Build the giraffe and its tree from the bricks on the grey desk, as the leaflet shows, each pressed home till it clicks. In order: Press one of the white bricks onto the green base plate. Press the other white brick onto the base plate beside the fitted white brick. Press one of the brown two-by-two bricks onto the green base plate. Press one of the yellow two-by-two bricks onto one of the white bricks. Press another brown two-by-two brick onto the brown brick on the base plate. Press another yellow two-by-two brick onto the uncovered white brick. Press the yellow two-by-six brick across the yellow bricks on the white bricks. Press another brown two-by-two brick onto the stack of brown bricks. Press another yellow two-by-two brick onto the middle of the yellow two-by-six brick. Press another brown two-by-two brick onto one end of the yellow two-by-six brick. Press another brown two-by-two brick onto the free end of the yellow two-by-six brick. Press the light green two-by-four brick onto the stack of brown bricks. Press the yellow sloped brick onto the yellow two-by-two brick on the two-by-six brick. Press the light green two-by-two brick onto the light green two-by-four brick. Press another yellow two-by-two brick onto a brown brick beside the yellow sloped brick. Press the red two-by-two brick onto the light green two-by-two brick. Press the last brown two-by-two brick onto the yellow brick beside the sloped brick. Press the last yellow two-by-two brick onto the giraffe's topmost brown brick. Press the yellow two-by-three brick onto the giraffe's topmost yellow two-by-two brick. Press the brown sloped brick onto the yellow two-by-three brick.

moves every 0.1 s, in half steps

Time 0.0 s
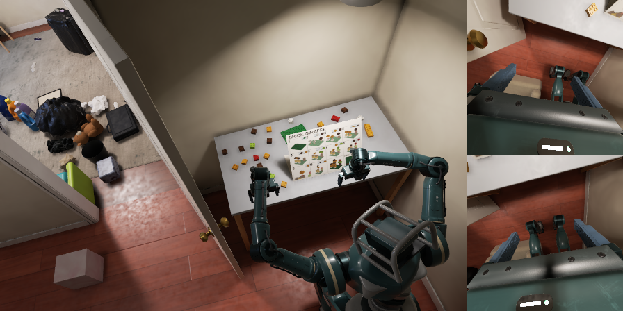C556 R596844427500600500597500524110e670801416 L491833408500600500597500524110e489791334

hold
R500496500 L500496500
R500488500e500488500 L500488500e500488500
R500476500e500474500 L500476500e500474500
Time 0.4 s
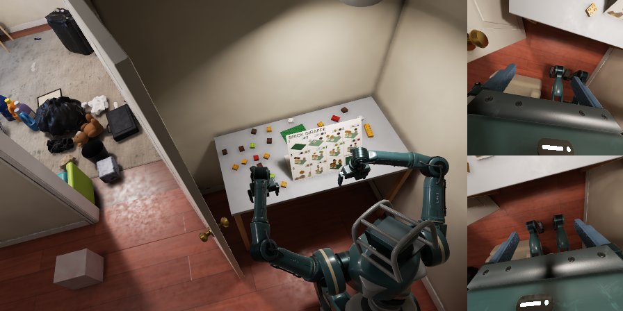C556 R596842427500600500597500524110e670800415 L491831408500600499597500524110e489790334

R500464500e500462500 L500464500e500462500
R500454500e500458500 L500454500e502458501
R500446500e498454499 L500446500e502454501
R500448500e498454499 L500448500e502454501
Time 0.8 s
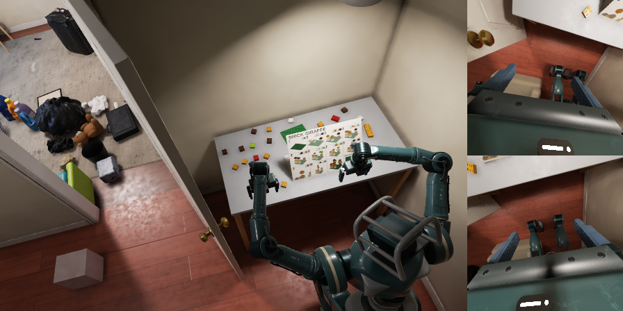C556 R596832427500600500597500524110e669792415 L491821408500600500597500524110e489781334

R500454500e500456500 L500454500e502456501
R500458500e500458500 L500458500e500458500
R500460500e500458500 L500460500e500458500
R500460500e500458500 L500460500e500458500
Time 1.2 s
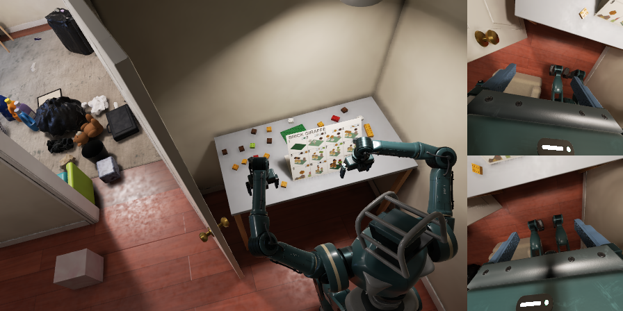C556 R596823427500600500597500524110e669783415 L491812408500600500597500524110e489772334

R500458500e500458500 L500458500e500458500
R500458500e500458500 L500458500e500458500
R500460500e500458500 L500460500e500458500
R500460500e500458500 L500460500e500458500
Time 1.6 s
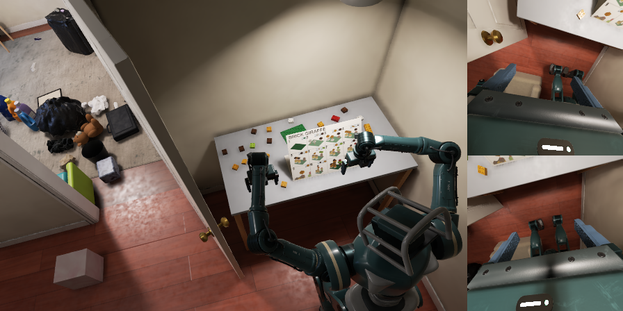C556 R596815427500600500597500524110e669774415 L491803408500600500597500524110e489764334

R500460500e500458500 L500460500e500458500
R500458500e500458500 L500458500e500458500
R500458500e500458500 L500458500e500458500
R500458500e500458500 L500458500e500458500
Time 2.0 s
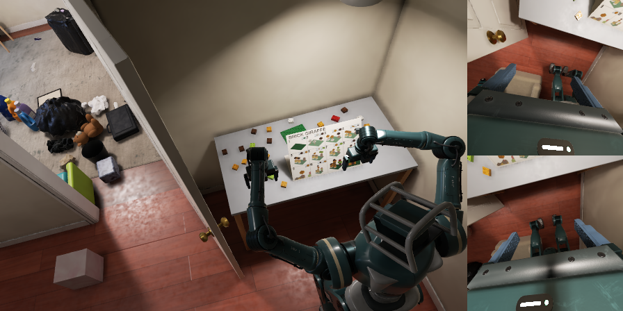C556 R596806427500600500597500524110e669765415 L491794408500600500597500524110e489755334

R500460500e502460501 L500460500e498460499
R500468500e501462503 L500468500e496462499
R500480500e503472502 L500482500e496472499
L500494500
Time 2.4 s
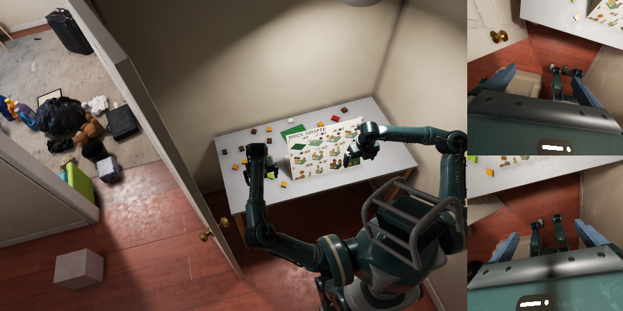C556 R596800427500600500597500524110e670757415 L491789408500600500597500524110e489747334

hold
hold
hold
hold
B500500501
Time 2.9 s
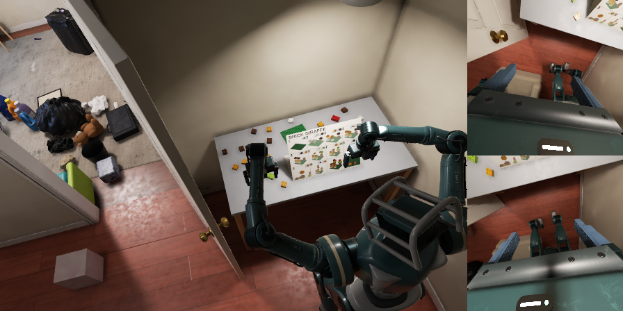C556 R596800427500600500597500524110e670757416 L491789408500600500597500524110e489747334

B502498506
B505496514
B508493524
B511490533
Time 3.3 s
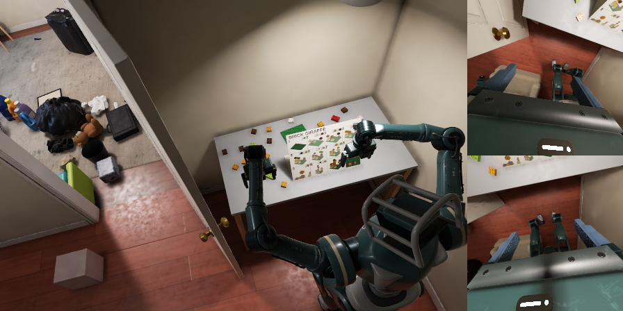C556 R592800429500600500596500529110e667757420 L489789405500600500596500528110e489747332

B514488542
B517486550
B519484557
B522482564
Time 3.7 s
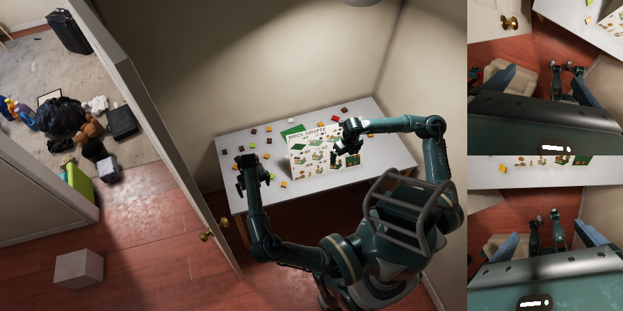C556 R581800434500600500590500543110e657757435 L482789395500600500591500542110e493747323

B524480570
B526479575
B527478579
B528477582
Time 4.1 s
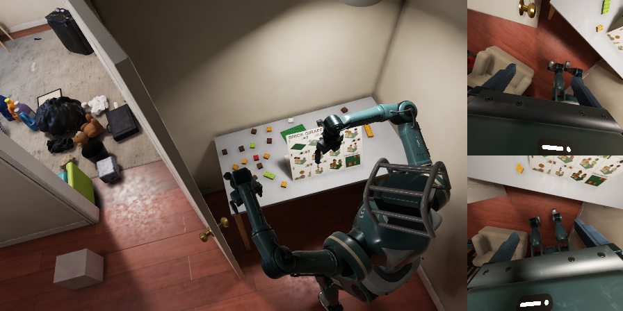C556 R563800439500600500579500561110e638757456 L475789379500600500579500561110e501747312

B529477584
B530477585
B530477586
B530477585
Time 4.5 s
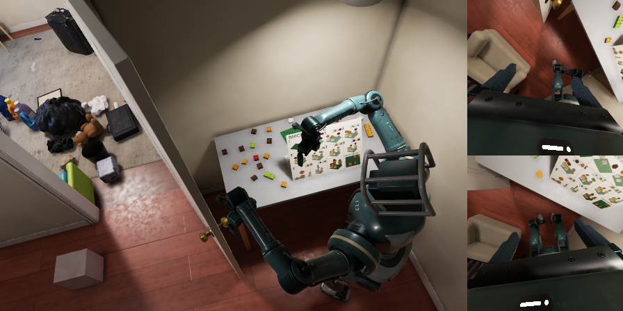C556 R542800440500600500561500579110e610757474 L471789360500600500562500579110e513747301

B529477583
B527478579
B525479575
B524481570
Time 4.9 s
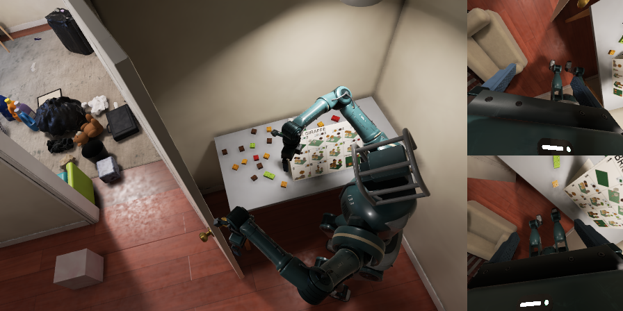C556 R523800436500600500542500591110e581757485 L472789342500600500542500591110e527747294

B522482565
B520484558
B517485551
B514488543
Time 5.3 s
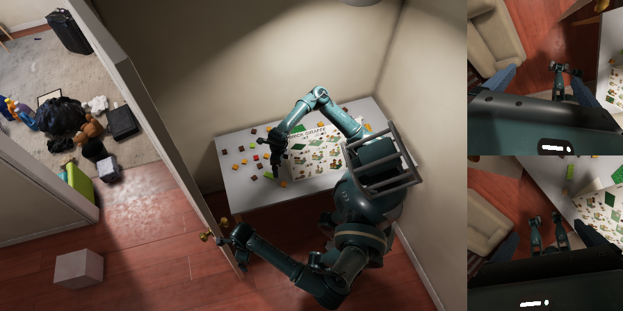C556 R510800430500600500527500596110e558757488 L476789329500600500527500596110e538747291

B511490534
B508493525
B505495515
B502498506
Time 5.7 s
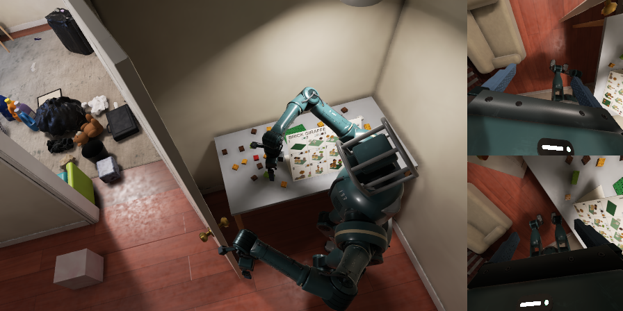C556 R505800427500600500521500598110e548757488 L477789324500600500521500598110e543747290

hold
hold
hold
hold
